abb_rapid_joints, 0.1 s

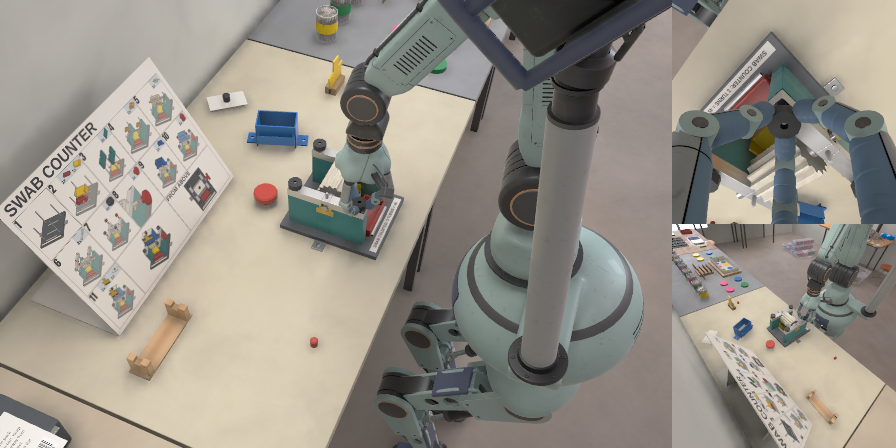R joints -6 -6 142 -2 33 -9, 250 27 121, 0 0 -100, 96 28 0, 19, tips 0 -17 145, 16 8 146, -15 10 146. Torso joints 208. Base. Camera 1 784 1013, 23 -60 -77, -92 -39 2
MoveAbsJ [-5.8,-5.6,142.4,-2.0,32.9,-8.8], vmax, fine, tool0;
g_MoveTo 18.8;
Set_thumb [0.0,-16.9,145.5];
Set_index [15.8,7.6,145.8];
Set_middle [-14.9,9.8,145.7];
Set_torso [207.6];
Set_base [0.0,0.0,0.0];

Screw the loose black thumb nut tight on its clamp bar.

MoveAbsJ [-5.7,-5.9,142.5,-2.3,32.6,19.5], vmax, fine, tool0;
g_MoveTo 3.9;
Set_thumb [0.0,5.0,133.2];
Set_index [-15.3,-5.4,123.8];
Set_middle [11.1,-9.2,124.7];
Set_base [-0.1,0.1,0.0];
